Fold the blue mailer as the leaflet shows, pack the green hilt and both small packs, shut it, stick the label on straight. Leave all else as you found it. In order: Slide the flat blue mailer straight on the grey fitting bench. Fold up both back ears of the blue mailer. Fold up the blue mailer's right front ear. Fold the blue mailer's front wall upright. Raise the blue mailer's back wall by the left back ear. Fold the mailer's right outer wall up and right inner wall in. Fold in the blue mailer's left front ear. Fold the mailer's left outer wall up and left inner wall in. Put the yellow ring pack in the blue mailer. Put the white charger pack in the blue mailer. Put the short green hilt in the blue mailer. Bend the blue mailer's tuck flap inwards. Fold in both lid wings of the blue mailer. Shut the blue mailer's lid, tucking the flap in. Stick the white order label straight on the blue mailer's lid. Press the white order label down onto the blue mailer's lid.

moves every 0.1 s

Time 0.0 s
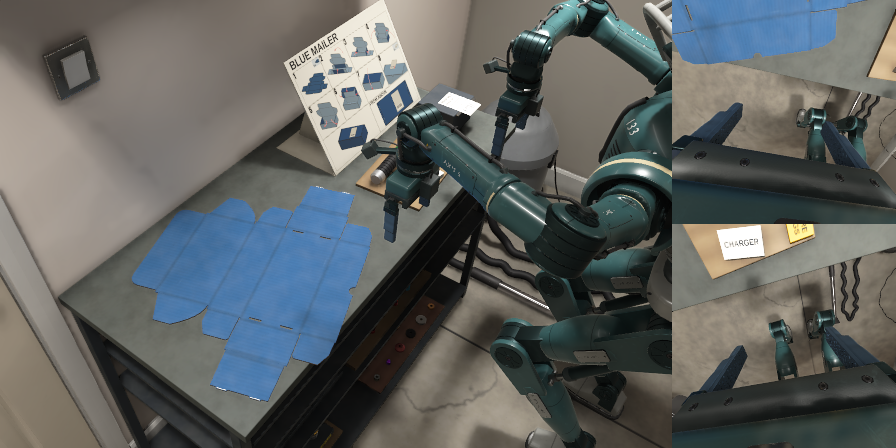C545 R591703516500600500562499579110e637657574 L530702451500600499561501579110e573649389

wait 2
L500500499
L500500497500499500500
L500500494501497500500
L500501493502496499500e504504493
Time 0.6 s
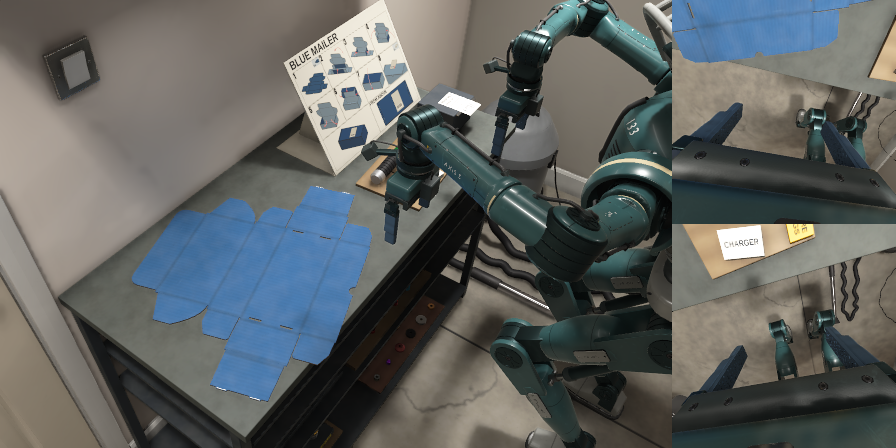C545 R591703516500600500562500579110e637657574 L530702449500600500559500580110e574651388

L501501492502496499500e505503493
L501501491502496499500e505506492
L502503490502495499500e505509491
L502504489502494499500e506510490
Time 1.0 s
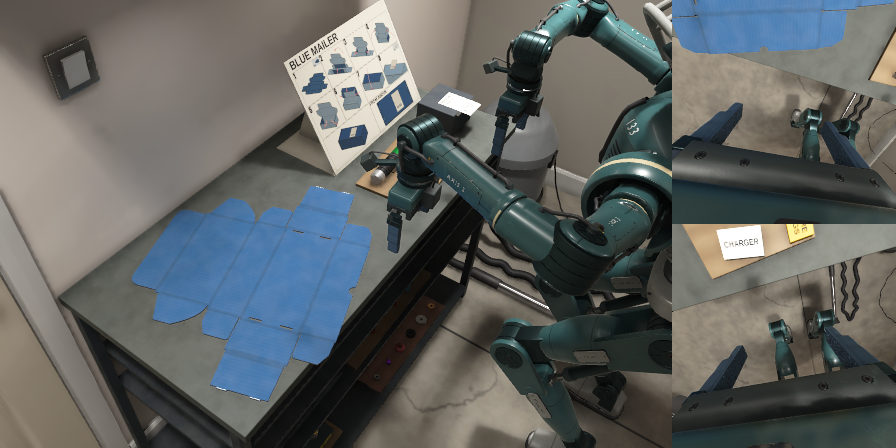C545 R591703516500600500562499579110e637657574 L530702445501600503554496584110e576654384

L503504490503494498500e506512489
L504505491504495498500e505514490
L504507493504495497500e505515490
L505508495504495497500e503518491
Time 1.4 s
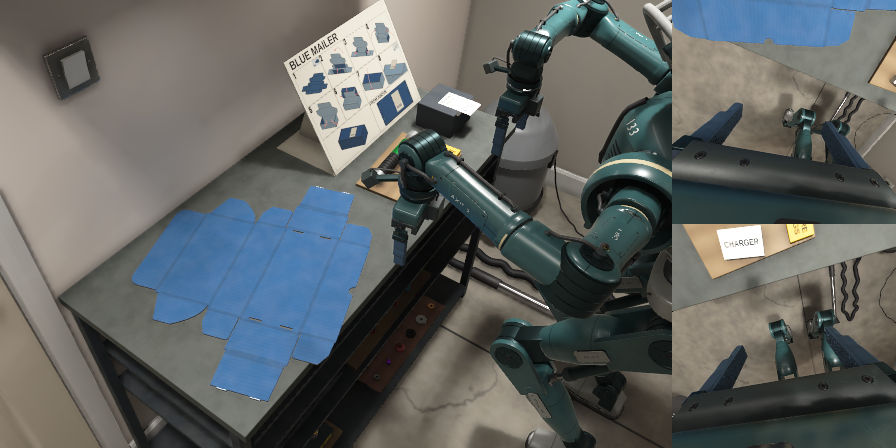C545 R591703516500600500562500579110e637657574 L532705441504599509546490588110e578660379

L505509497504495497500
L506510501505496496500e501519494
L506510504505497496500e499521496
L507510508504498496500e496521499
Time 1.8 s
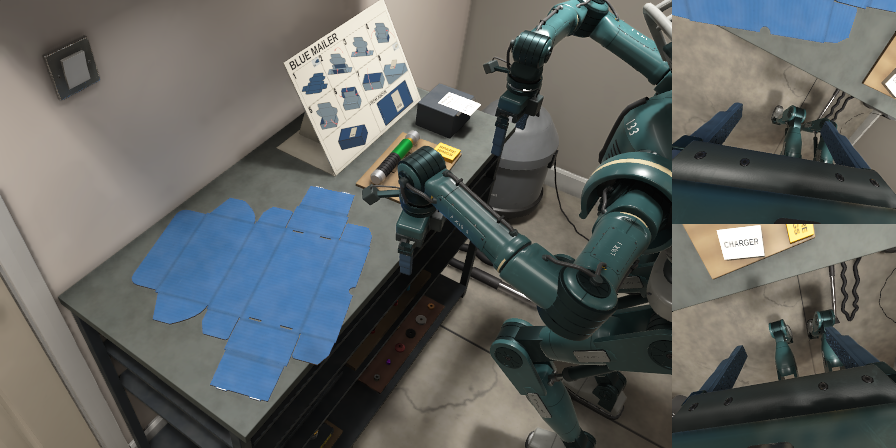C545 R591703516500600500562499579110e637657574 L534709441509598517539481590110e579669376

L507509511504499496500e494521501
L507508515504500496500e491521504
L508507518504502496500e489520507
L508506520503503497500e488519509
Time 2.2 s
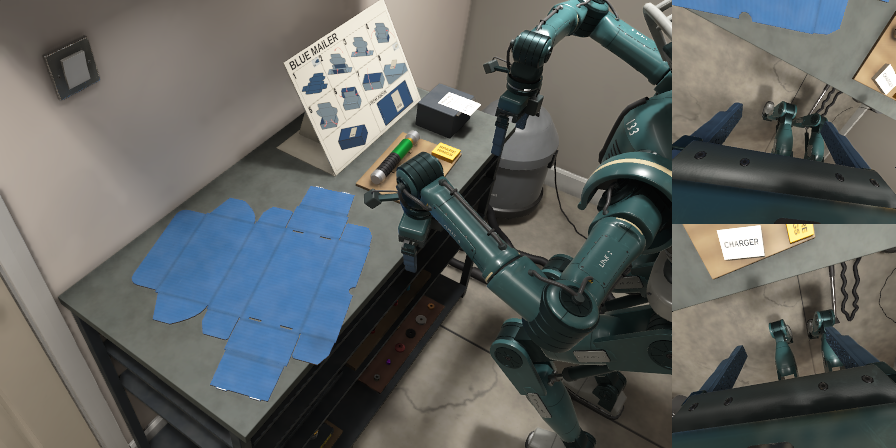C545 R591703516500600500562499579110e637657574 L538713447515596523538473588110e575678378

Re500499499 L508504522502503498500e487516511
Re500500500 L508501523501504498500e486511513
L509498525500505499500e483508515
L509497525499505500500e483505517
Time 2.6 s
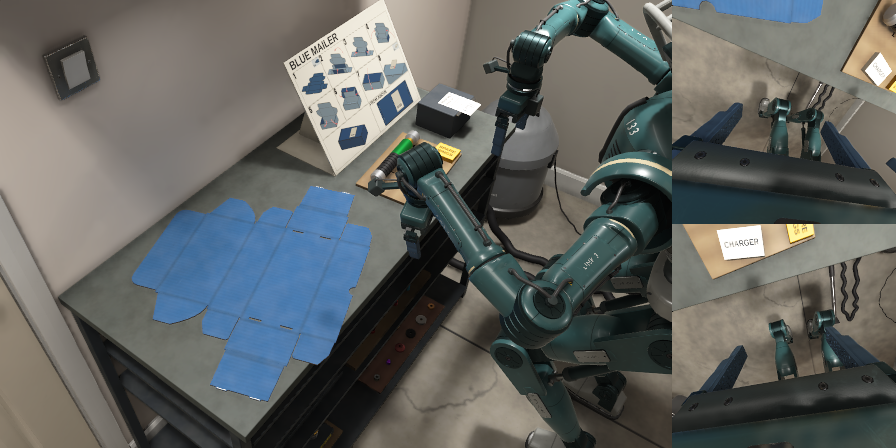C545 R591703516500600500562499579110e637657574 L541714457519595524542470586110e569683384

L508496523499505501500e485503516
L508495521498505502500e485498517
L508493520497505502500e486495517
L507492518497505503500e487492517
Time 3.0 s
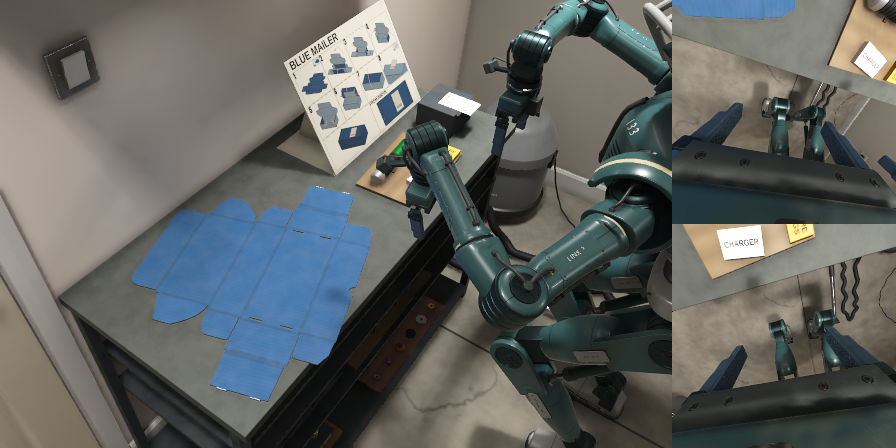C545 R591702516500600500562499579110e637657574 L545711467519596519549474583110e562683392

Re501499501 L506492516496505504500e489489516
Re501501500 L506492514496505505500e490488516
L505491512495504505500e491488516
L504491510495503505500e493486513
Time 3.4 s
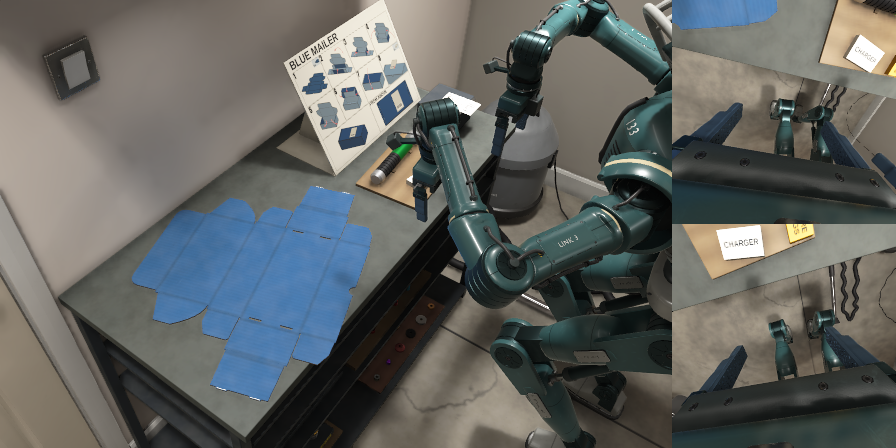C545 R591703516500600500562499579110e637657574 L548708474513598511557483581110e558678399

L503491508496502505500e495486511
L503492506496502505500e496487510
L502493505496502504500e497486509
L501493504497501504500e498488507
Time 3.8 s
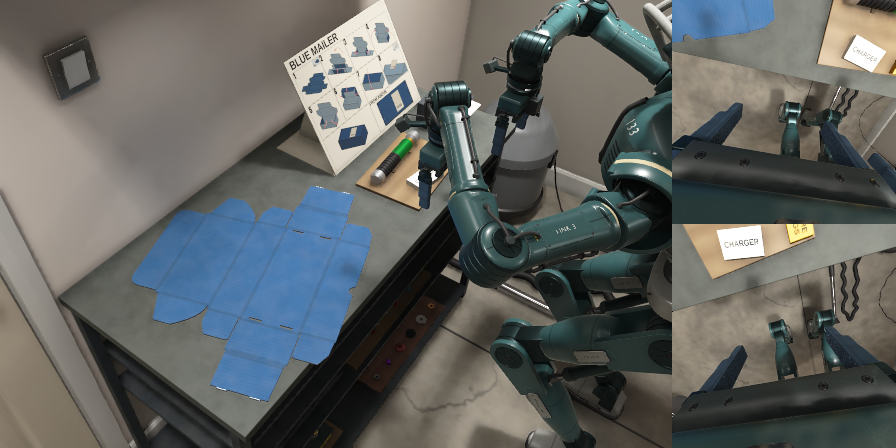C545 R591702516500600500562499579110e637657574 L549704477506600505560493580110e556672404

L501494503497500504500e498491507
L501496501497500503500e499492505
L500496501498501502500e500493502
L500497501499501502500
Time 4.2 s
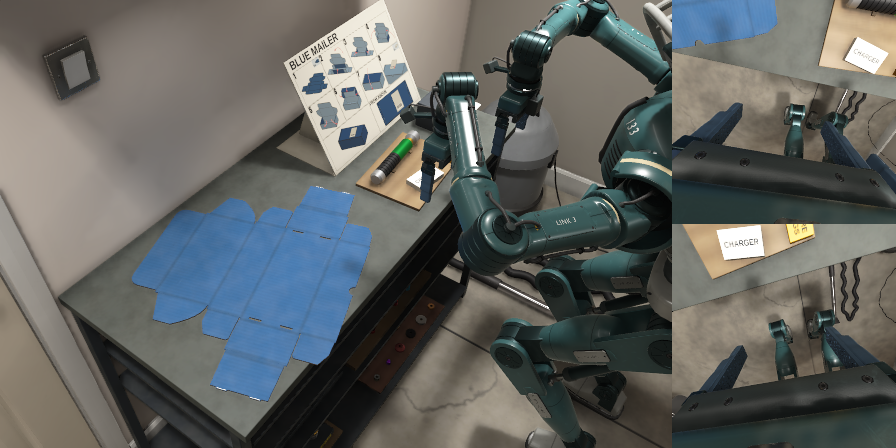C545 R591703516500600500562499579110e637657574 L549702478501600501561499579110e555668406

hold
hold
hold
R500497500 L500497500
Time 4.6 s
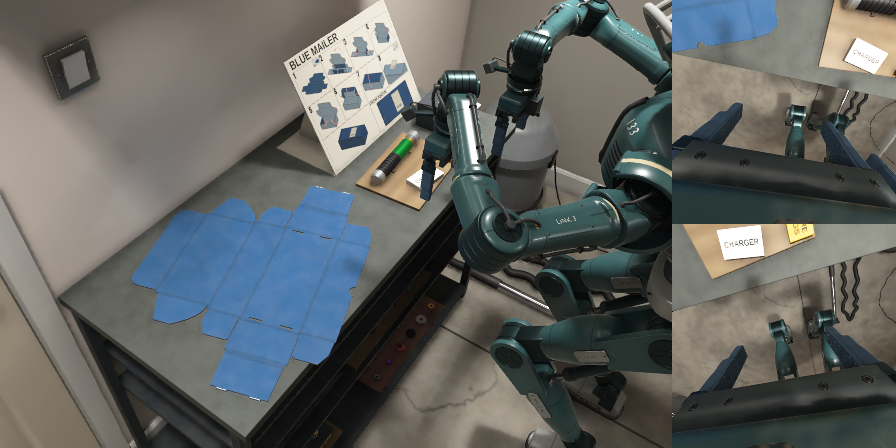C545 R591702516500600500562499579110e637657574 L549702478500600500561500579110e555667406

R500490500e500492500 L500490500e500490500
R500482500e500483500 L500482500e500481500
R500479500e500479500 L501478500e500478500
R500480500e500480500 L500480500e500480500
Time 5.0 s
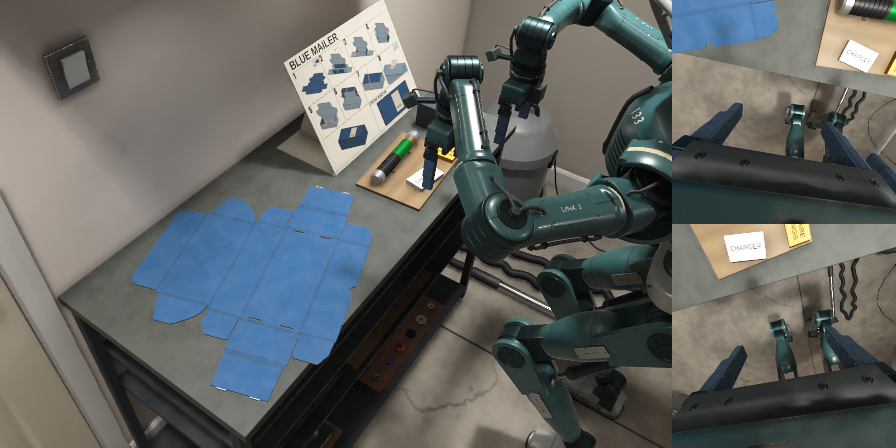C545 R591694516500600500562500579110e637650574 L549693478500600500561500579110e555661406

R500485500e500483501 L500486500e500483500
L500494500
hold
R500500500
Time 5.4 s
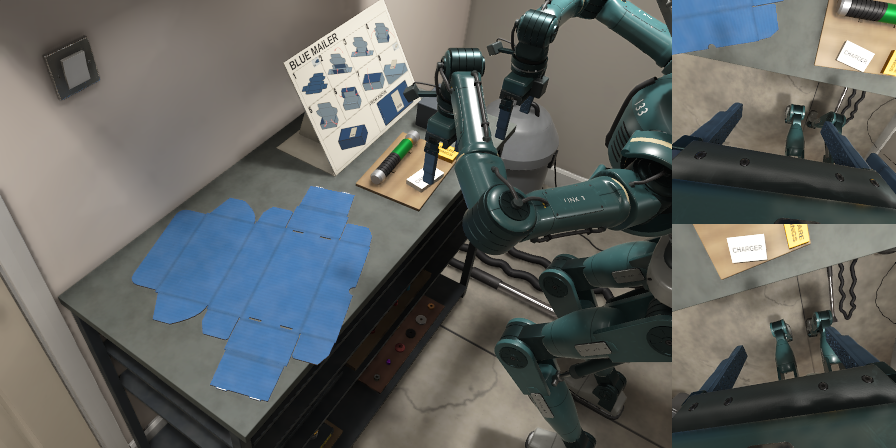C545 R591692516500600500562499579110e637646574 L549691478500600500561500579110e555656406

hold
hold
hold
B500501500
B501503500
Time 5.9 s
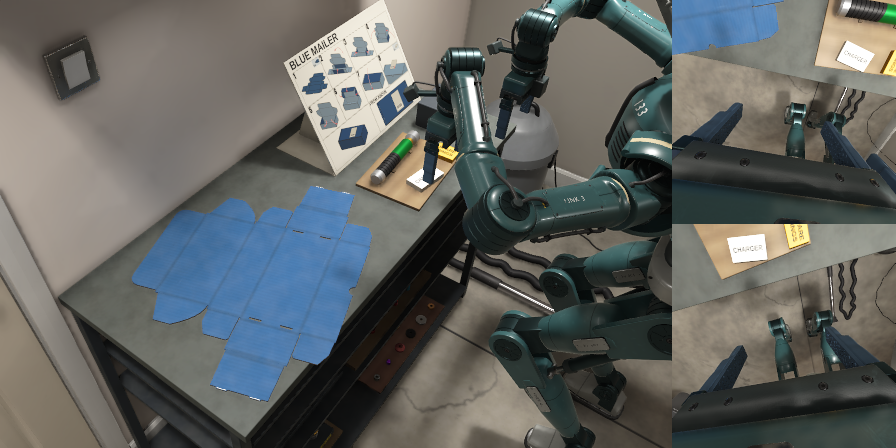C545 R591692516500600500562500579110e637646574 L549691477500600500561500579110e555656406

B501506500
B501509500
B501511500
B502513500
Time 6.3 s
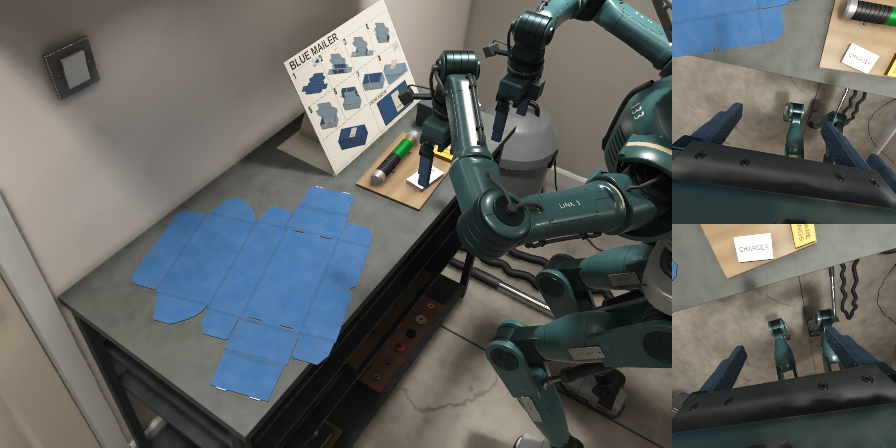C545 R588692513500600500562500579110e635646571 L546691474500600500561500579110e553656403

B503515500
B503517500
B503520501
B503522501
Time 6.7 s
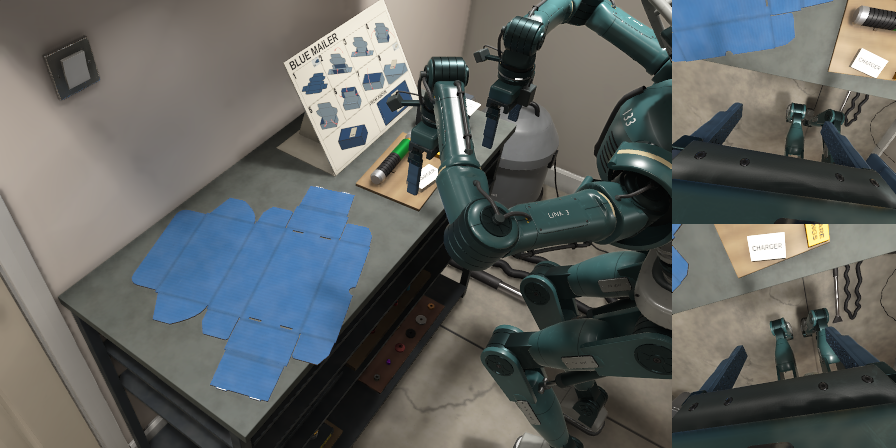C545 R582692507500600500561500579110e629646566 L540691469500600500561500579110e547656398

B504523500
B504525500
B504527500
B504529500
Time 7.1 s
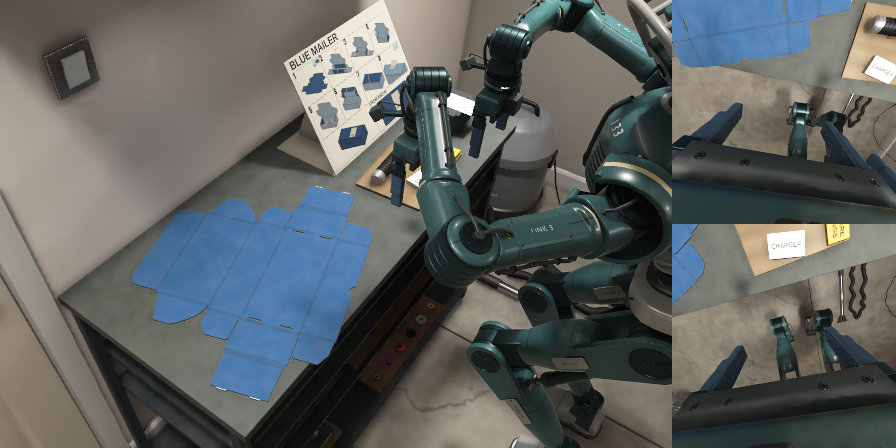C545 R574692499500600500561499579110e621646558 L532691461500600500561500579110e539656390

B505531500
B505532501
B505533501
B505535500
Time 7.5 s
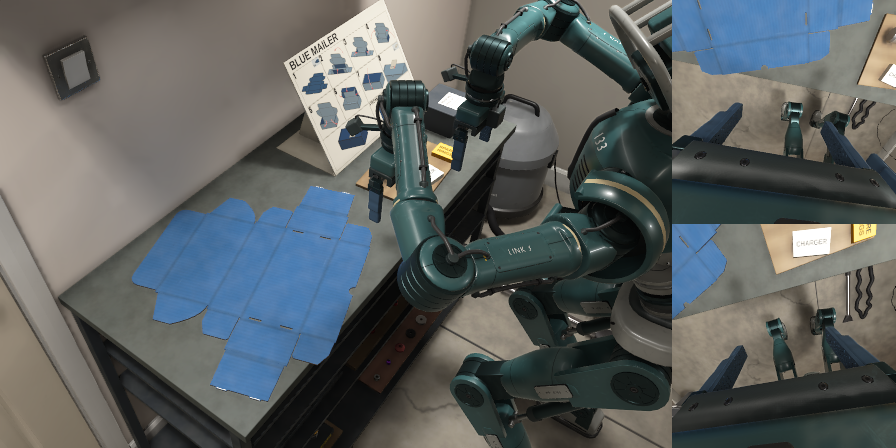C545 R563692488500600500561500579110e610646548 L521691450500600500561500579110e529656380

B506536500
B506536501
B506537501
B505538500
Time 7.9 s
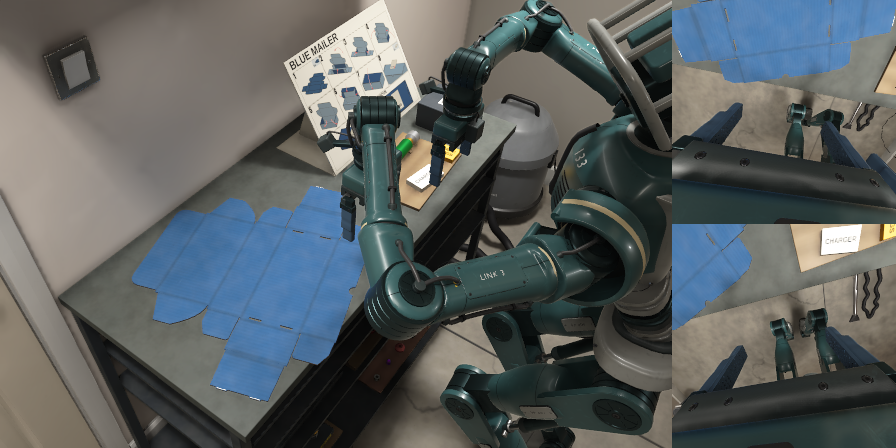C545 R551692477500600500561500579110e598646537 L509691438500600500561500579110e517656368

B506538500
B506539500
B506539501
B506539501
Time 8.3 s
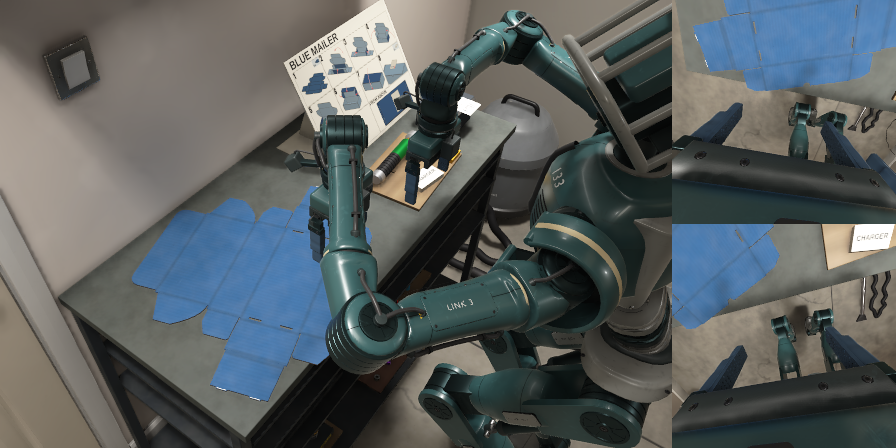C545 R538692464500600500561499579110e585646524 L496691426500600500561500580110e504656356

B506539500
B506539500
B506539501
B506538501
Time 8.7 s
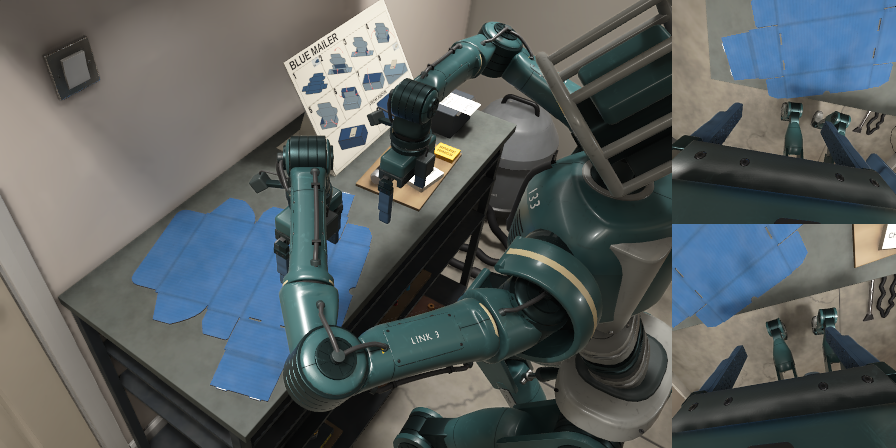C545 R525692452500600500561499579110e572646512 L483691413500600500561500580110e492656344

B506537500
B505536500
B505535500
B505534501
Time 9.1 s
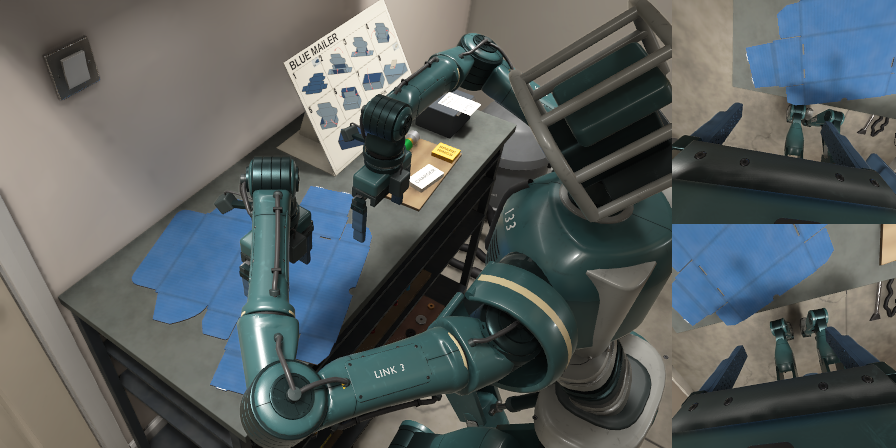C545 R514692441500600500561499579110e560646500 L472691402500600500561500580110e480656332

B505533501
B505532500
B505530500
B505529500
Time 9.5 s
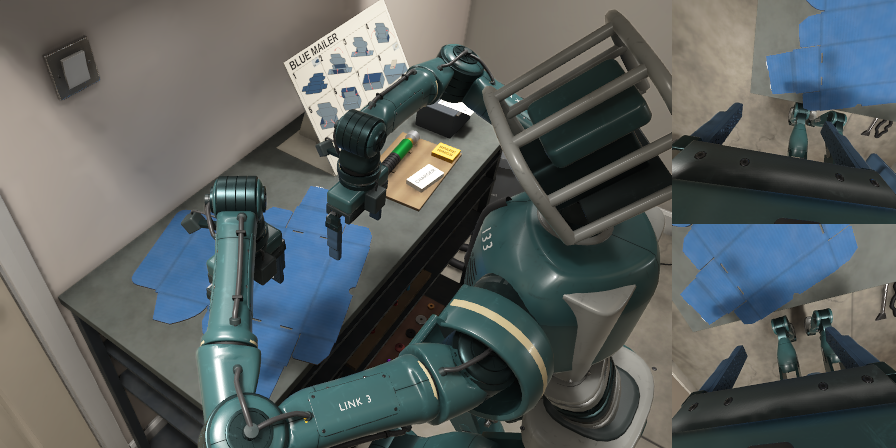C545 R503692431500600500561499579110e550646490 L462691392500600500560500580110e470656322

B504527500
B504525500
B504523501
B503521501
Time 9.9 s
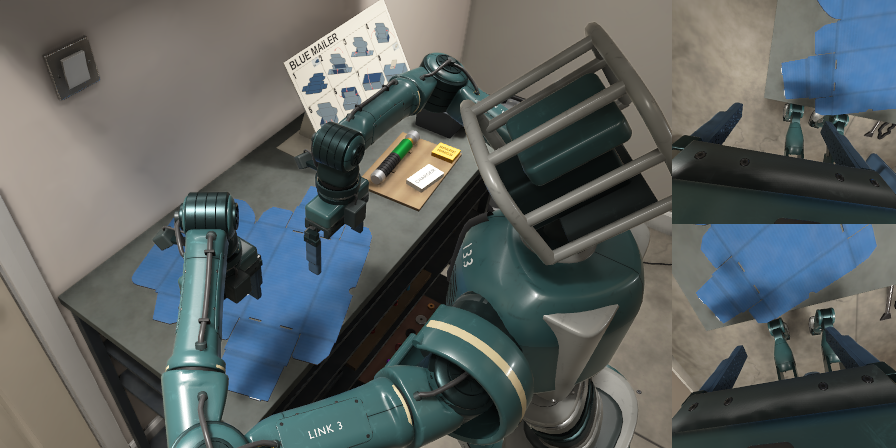C545 R495692423500600500561499579110e541646482 L453691384500600500560500580110e461656314

B503519500
B502517500
B502515500
B502513500
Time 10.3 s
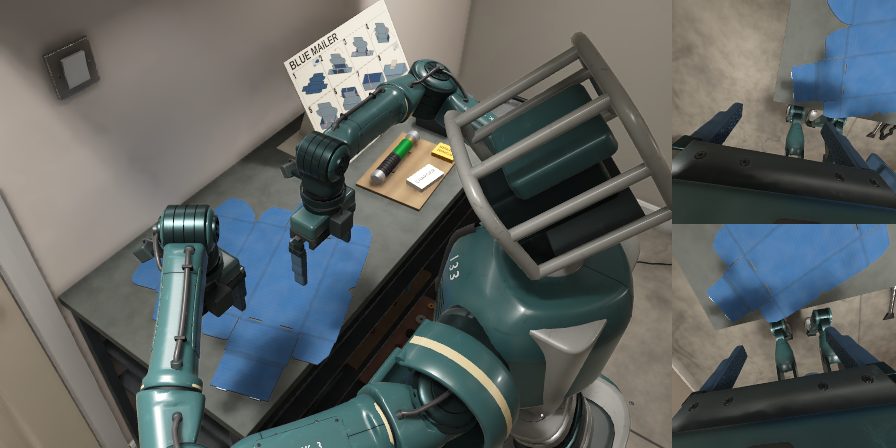C545 R490692417500600500561499579110e536646477 L448691379500600500560500580110e456656308

B502510500
B501508500
B501505500
B501503500
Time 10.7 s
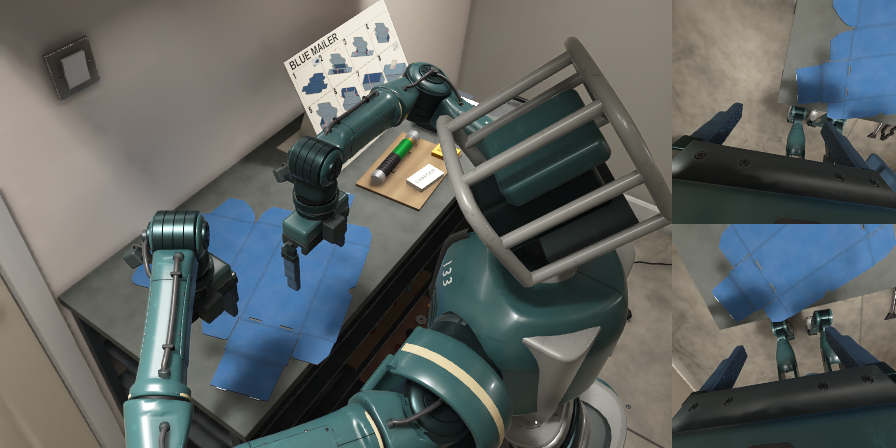C545 R488692415500600500561499579110e533646474 L446691377500600500560500580110e453656305

hold
hold
hold
R496505512500499500500 L499505506500499500500
R492512525500497500493 L499510512500498500494
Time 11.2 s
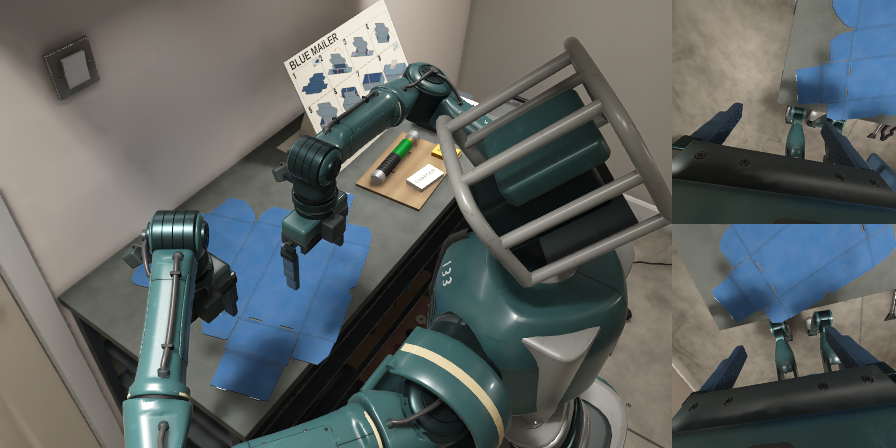C545 R487692417500600501560499580110e533647475 L446692378500600500560500580110e452656306

R489517536499496500500 L498516520500497500500
R487519542499496501495 L497520525501495500490
R486520544499495501500 L497523527501495499500
R486520544499495501495 L497523527501495499495
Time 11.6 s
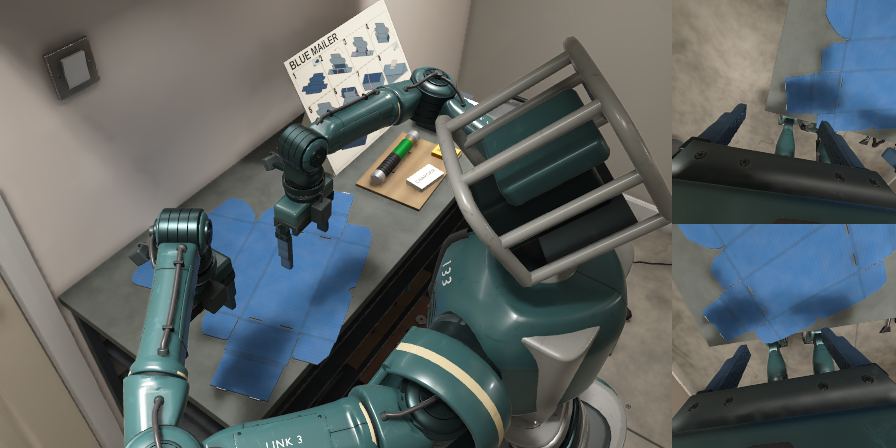C545 R482701435500600499555501584100e539654484 L445700388501600501555499584100e449658314

R486520545500495501500 L497523528501495500500
R486520545500495500496e510511511 L497523528501495500496
R486520544500495500500e509510509 L497523527501495500500
R486520544500496501496e508511508 L497522527501495500496
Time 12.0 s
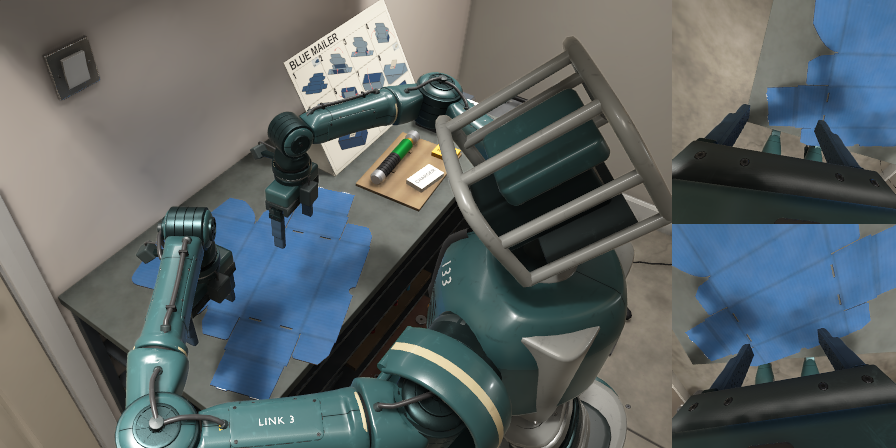C545 R476710455500600498548502588091e543660489 L443711400501600502548498588091e446661325

R487520545500496501500 L497522527501495500500
R487520544499495501496 L497523527501495500496
R486520544499495501500 L497524527502495500500
R486520544500495501496 L497524526502495500495e499507523
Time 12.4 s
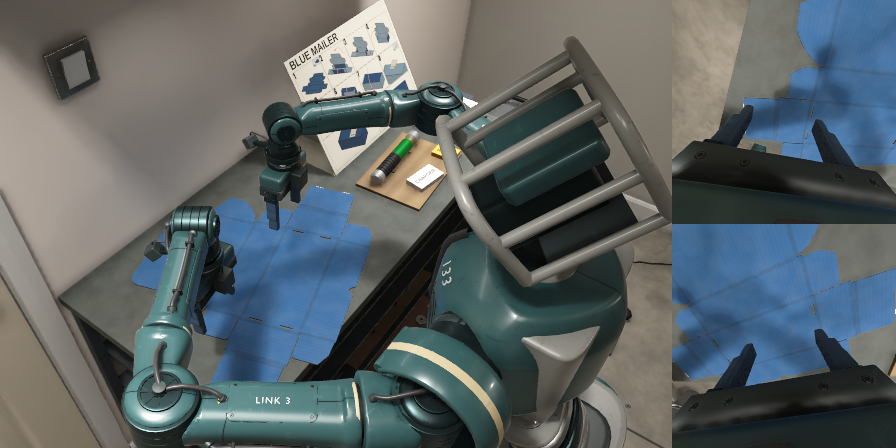C545 R470719475499600496542504591083e544666491 L442721412501600503541497591083e445665336

R486521544500495501500 L497525524501496500500
R487523542500495501496 L497527521501495499496
R488528537500495501500 L497531516501495499500
R490533530500495501500 L498531510501495500500
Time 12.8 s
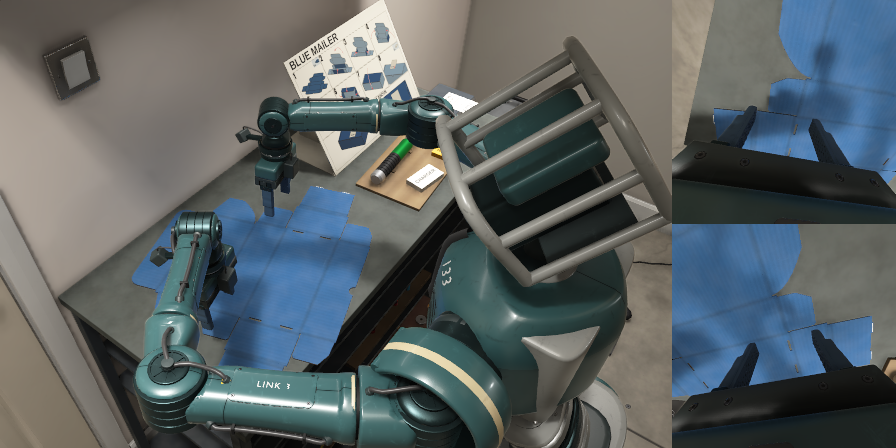C545 R465730494499600495534505594075e540672487 L441733421502600504534495594074e445670345

R495534518500496501500 L499525505501496500500
R498530506500497501500 L499518502501498500500
R499517501 L499509500
R499505500500500500497 L500502500500499500497
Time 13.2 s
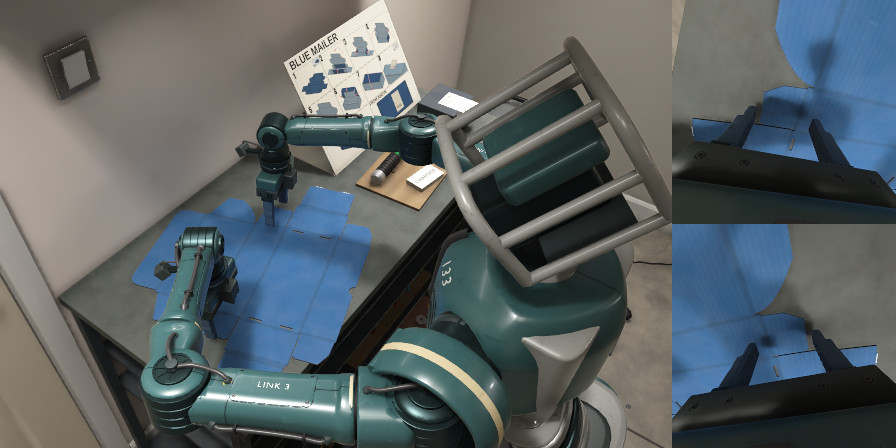C545 R464742499498600495530506595075e538679484 L440742423502600505530494595074e445674346

L500500499500500500497
hold
L500500500
hold
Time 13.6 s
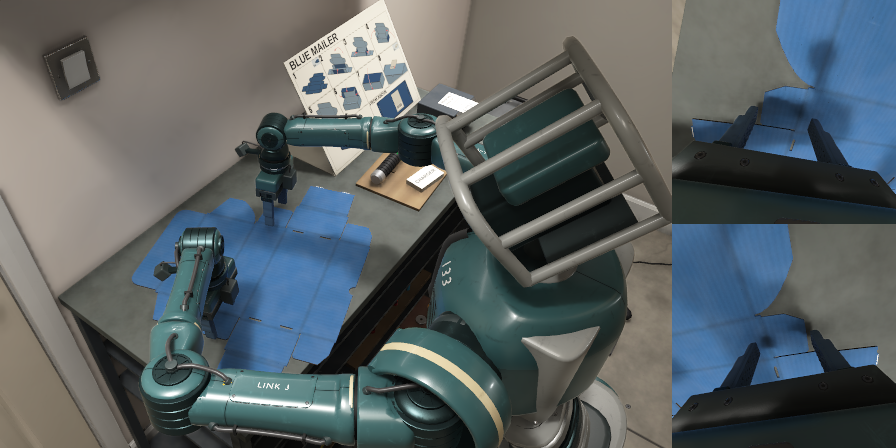C545 R464742499498600494530506595072e537679484 L440742422502600505530494595071e445674346

hold
hold
R501505500 L500504500
R502509500 L499509500500499501500
R502511500e501501501 L499512501
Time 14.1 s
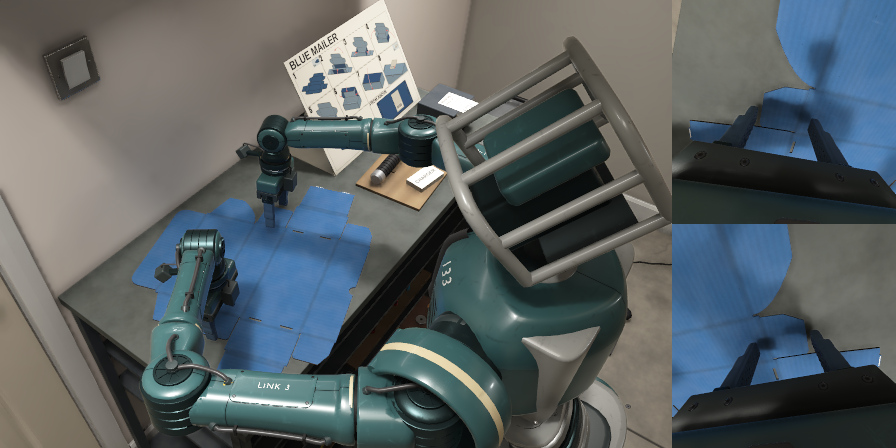C545 R464744499498600495530506595072e538680484 L440744422501600505530495595071e445675347

R502510500501499500500 L500510502
R500506497 L501506504
R499505494 L502503506e501499506
R498505490 L503503509e501498509
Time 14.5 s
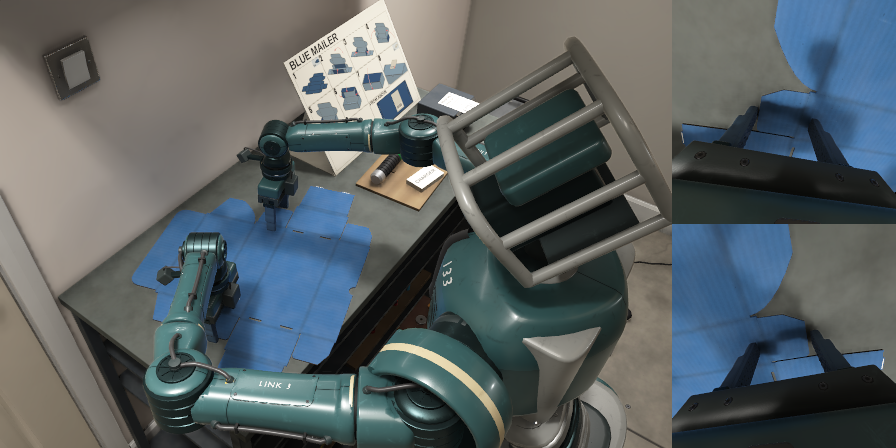C545 R465746498498600497529504596072e538679484 L440746423501600504529496596072e446676348

R497504488 L503502510
R497504489497500500500 L503502509
hold
hold
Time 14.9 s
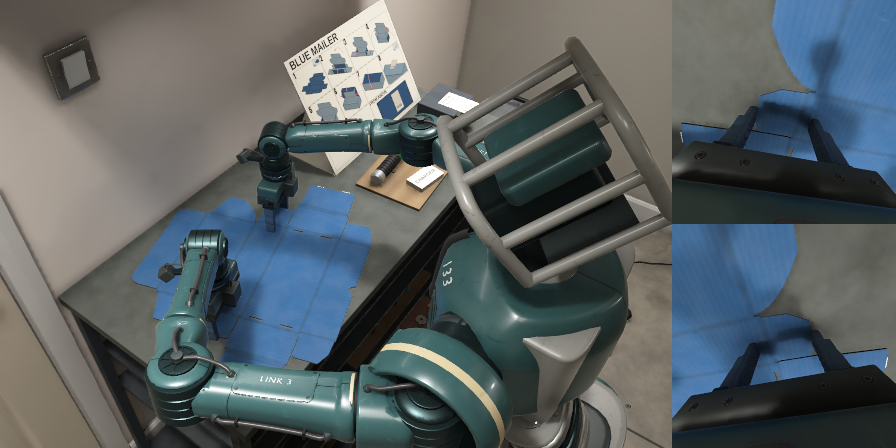C545 R465746498498600498530503595073e538679484 L440746424500600503529497596072e446676350

R497501489501499499500 L503500508499500500500
R499498489505500498500 L504498508495500502500
R503497486508501496500 L505497508490502503500
R508497484511503495500 L506496507488504504500
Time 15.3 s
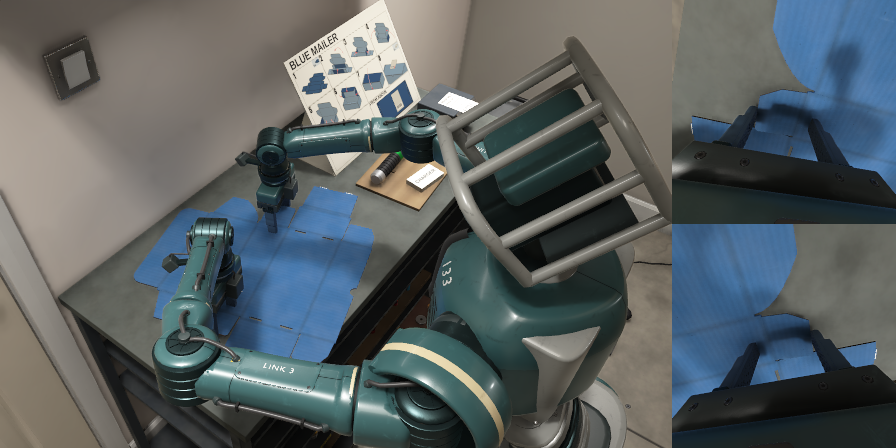C545 R466744497503599511532488594073e538677485 L440745424496599490531511594072e447674356

R515497479508506496500 L508497506491507503500
R522498476504508498500 L510498504495509502500
R525498475500509499500 L511498504498510501500
R525498474497509500500 L512497505501511499500
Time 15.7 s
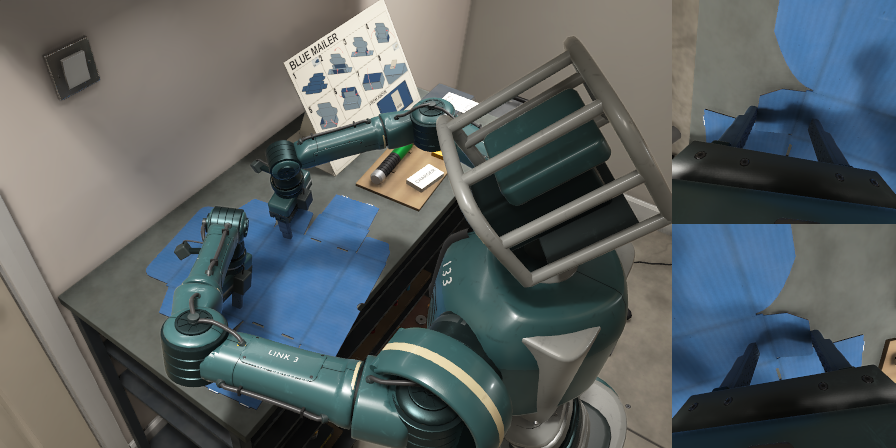C545 R477742491509598520544478587073e543674490 L443743424490598481542522588072e449672362

R524497475496509500500 L513496505503511498500
R523497474495509501500e518496512 L513496505504510497500
R521495474491509504500e522496514 L514494506507509495500
R517492476488508506500 L514491508511509493500
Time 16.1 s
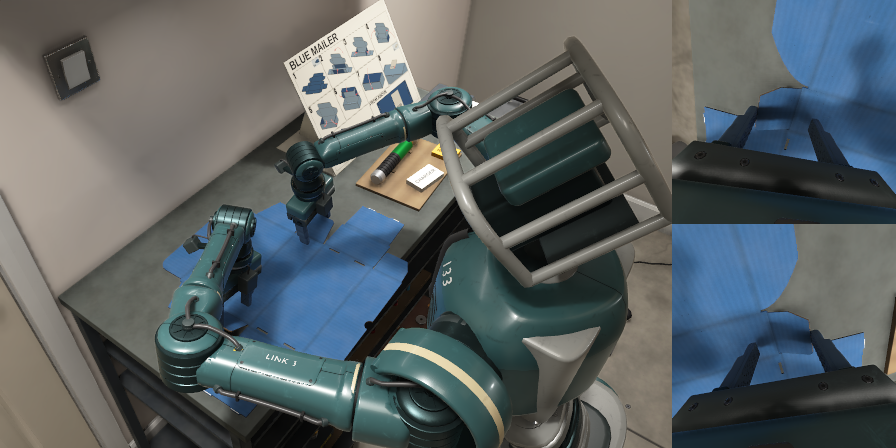C545 R488739483508599514556484581073e552672496 L446739424490599487555516582072e448671359

R508491480487505507500 L513490509512506491500
R501492486487502508490 L510492508512503491491e496500483
R502497498488500507500 L502498500511501492500e495500478
R506502508489500507480 L495503493510501492482
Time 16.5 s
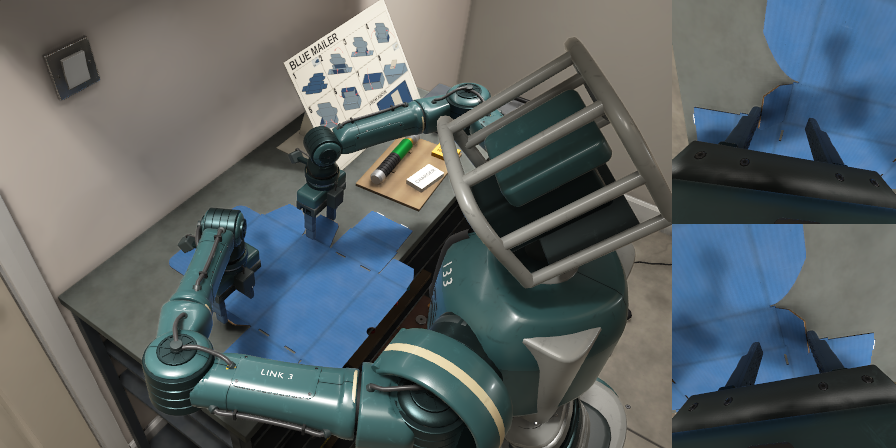C545 R490735481498600499559502581059e561672500 L447736424500600502559498581059e446670351

R510505517489500507500 L487506486510500491500
R511506520488500508481 L485506484512500491481
R511511519489500508500 L486511484512500491500
R508517512489500508492 L491517489511500492492
